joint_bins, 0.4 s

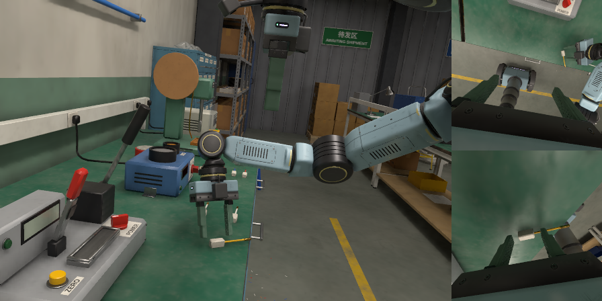R joints 46 28 -30 59 62 -103 69, 503 -292 32, -20 33 -92, -85 -53 0, 56. L joints 111 0 -87 75 110 -98 76, 416 -67 372, 0 0 -100, 0 -100 0, 110. Torso joints 290. Camera 426 529 408, 9 -97 -21, -99 -11 10

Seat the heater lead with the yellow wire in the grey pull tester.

138 122 131 96 136 125 110 129 128 128 128 128 128 128 128 255 128
